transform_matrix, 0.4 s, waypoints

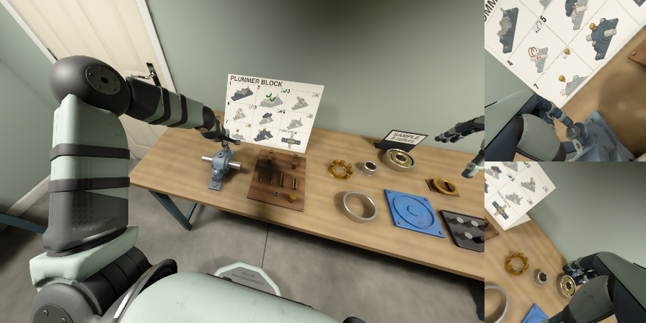R 448 -356 344, 0 0 -100, 100 0 0, 81, tips 13 -10 103, 18 89 104, 3 90 105, -11 90 102. L 581 206 87, -1 -2 -100, -99 -10 1, 10, tips 13 -24 103, 14 -55 105, 6 -37 56, -8 -34 50. Base. Head 14 52. Camera 126 18 598, 60 15 -79, 25 -97 0
right matrix: 0.000 1.000 -0.001 0.448 1.000 0.000 0.001 -0.356 0.001 -0.001 -1.000 0.344; gripper: 0.081; thumb: 0.013 -0.010 0.103; index: 0.018 0.089 0.104; middle: 0.003 0.090 0.105; ring: -0.011 0.090 0.102
left matrix: 0.104 -0.994 -0.012 0.581 -0.994 -0.104 -0.016 0.206 0.014 0.014 -1.000 0.087; gripper: 0.010; thumb: 0.013 -0.024 0.103; index: 0.014 -0.055 0.105; middle: 0.006 -0.037 0.056; ring: -0.008 -0.034 0.050
base: 0.000 0.000 0.000
head: 0.248 0.902

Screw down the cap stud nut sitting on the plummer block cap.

right matrix: 0.000 1.000 -0.002 0.448 1.000 0.000 0.001 -0.357 0.001 -0.002 -1.000 0.343
left matrix: 0.847 -0.531 -0.005 0.582 -0.531 -0.847 -0.008 0.206 0.000 0.009 -1.000 0.085; gripper: 0.007; thumb: 0.013 -0.026 0.104; index: 0.013 -0.052 0.105; middle: 0.005 -0.037 0.063; ring: -0.008 -0.033 0.056
